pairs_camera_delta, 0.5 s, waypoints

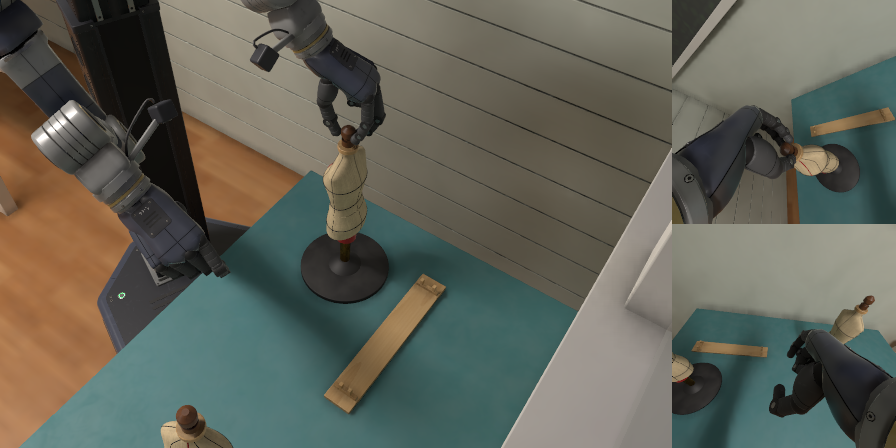R -168 40 902, 34 40 85, 58 63 -52, 30, tips 16 16 107, 16 78 108, 6 44 74, -10 40 66, -22 40 59. L 19 -137 964, 0 64 76, -96 -22 18, 17, tips 15 -29 124, 24 -60 126, 6 -62 126, -10 -40 66, -21 -40 59. Base. Camera 989, 1 -64 -77

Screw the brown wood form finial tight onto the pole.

R: position x=+0 y=+0 z=+0 grip=+1 thumb thumb_x=-1 thumb_y=+0 thumb_z=+0 index index_x=+0 index_y=+0 index_z=+0 middle middle_x=+0 middle_y=+0 middle_z=+0 ring ring_x=+0 ring_y=+0 ring_z=+0 little little_x=+1 little_y=+0 little_z=-1 | L: position x=-2 y=+0 z=+1 rotation rx=-0.4 ry=+28.5 rz=+34.1 grip=-17 thumb thumb_x=+1 thumb_y=-13 thumb_z=-4 index index_x=-2 index_y=+8 index_z=-3 middle middle_x=+0 middle_y=+7 middle_z=-3 ring ring_x=+0 ring_y=+0 ring_z=-3 little little_x=+0 little_y=+0 little_z=-3 | base forward=+0 left=+0 turn_left=+0.0
